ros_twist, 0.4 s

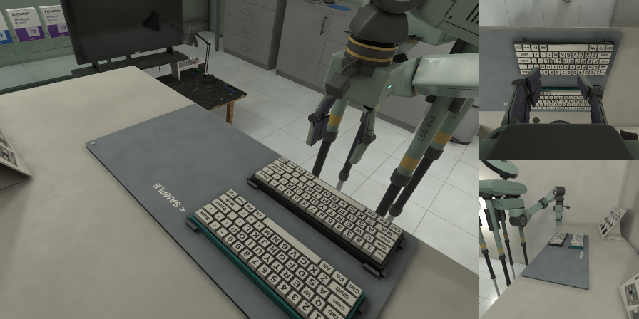R 553 129 166, 0 0 -100, -14 99 0, 66. Camera 949 334 440, -51 -59 -62, -79 60 8

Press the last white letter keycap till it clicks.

twist: {linear: {x: 0.008, y: 0.005, z: 0.019}, angular: {x: -0.01, y: 0.00, z: 0.00}}
gripper: {position: 0.120}
